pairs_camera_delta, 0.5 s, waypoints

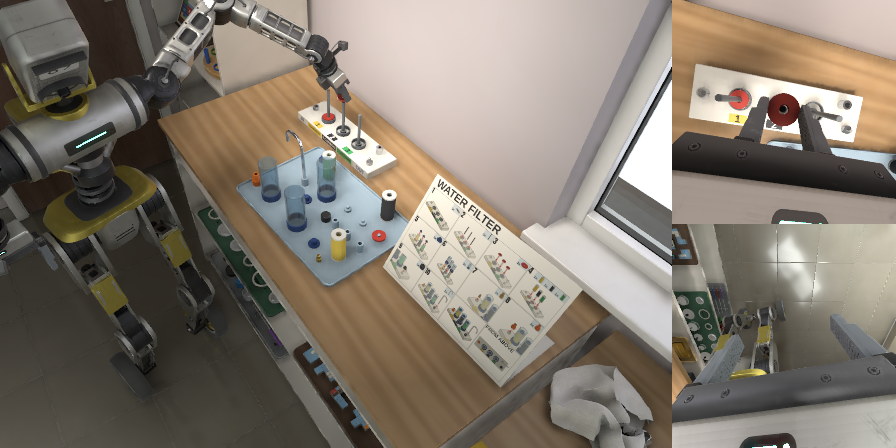R -610 112 993, 0 67 74, -67 55 -50, 110. L 22 -411 1621, 37 41 83, 57 61 -55, 38. Base. Camera 1111, 0 -67 -74

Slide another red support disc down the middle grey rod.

R: position x=+0 y=+0 z=+0 | L: position x=+0 y=+45 z=+49 rotation rx=+0.0 ry=-0.1 rz=+0.0 grip=-10 | base forward=+0 left=+0 turn_left=+0.0
